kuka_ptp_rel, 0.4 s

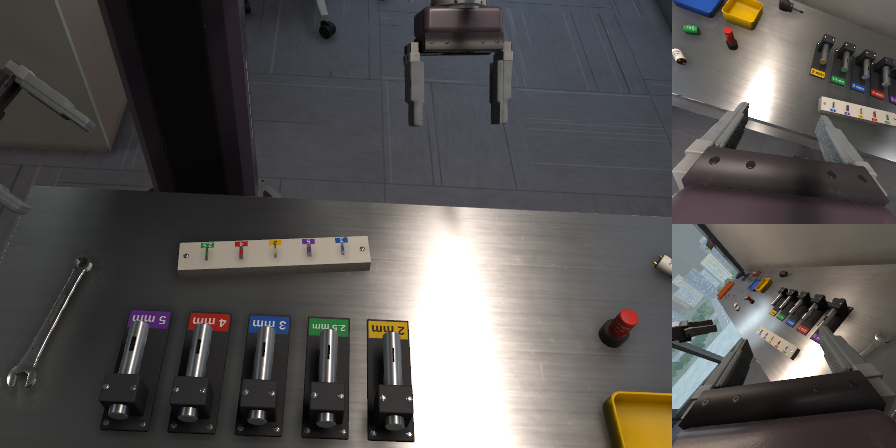R joints -2 7 82 83 -67 -64 -147, 401 8 984, 39 84 -39, 76 -53 -38, 94. L joints 80 7 68 100 102 44 9, 260 444 946, 70 8 -71, 14 -99 3, 94. Torso joints 782. Camera 803 285 1443, -60 3 -80, -2 100 5

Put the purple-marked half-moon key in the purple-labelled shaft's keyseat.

R: PTP_REL {A1 0.06, A2 -0.03, A3 -0.05, A4 0.05, A5 -0.07, A6 0.08, A7 0.08}
L: PTP_REL {A1 -2.04, A2 0.56, A3 -0.37, A4 0.21, A5 -2.85, A6 -2.19, A7 -0.94}
